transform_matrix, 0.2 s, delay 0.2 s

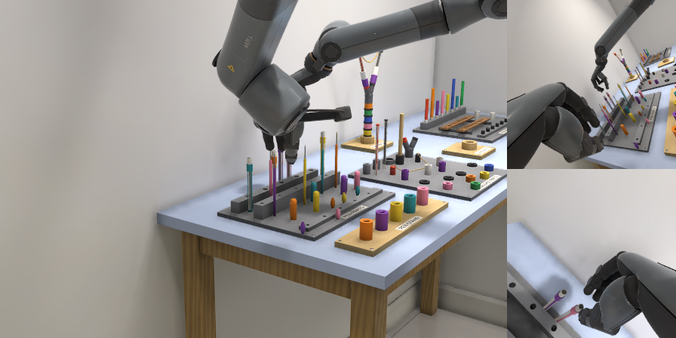R 698 -323 145, 1 0 -100, 100 5 1, 21, tips 16 28 124, 25 65 124, 6 65 125, -13 40 67. L 487 87 207, 17 -48 -86, -50 71 -50, 14, tips 17 -32 124, 25 -62 124, 6 -62 125, -14 -63 121. Camera -12 1062 491, 48 -83 -28, -87 -50 -1
right matrix: -0.054 0.998 0.007 0.698 0.999 0.054 -0.003 -0.323 -0.003 0.007 -1.000 0.145; gripper: 0.021; thumb: 0.016 0.028 0.124; index: 0.025 0.065 0.124; middle: 0.006 0.065 0.125; ring: -0.013 0.040 0.067
left matrix: -0.849 -0.502 0.168 0.487 -0.514 0.708 -0.483 0.087 0.124 -0.496 -0.859 0.207; gripper: 0.014; thumb: 0.017 -0.032 0.124; index: 0.025 -0.062 0.124; middle: 0.006 -0.062 0.125; ring: -0.014 -0.063 0.121

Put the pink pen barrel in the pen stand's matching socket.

right matrix: -0.053 0.999 0.005 0.698 0.999 0.053 0.004 -0.322 0.003 0.006 -1.000 0.108; gripper: 0.010; thumb: 0.016 0.034 0.124; index: 0.025 0.061 0.124; middle: 0.006 0.060 0.125
left matrix: -0.848 -0.502 0.168 0.487 -0.515 0.708 -0.483 0.087 0.124 -0.496 -0.859 0.207; thumb: 0.017 -0.031 0.123; index: 0.025 -0.062 0.125; middle: 0.006 -0.063 0.125; ring: -0.014 -0.062 0.121
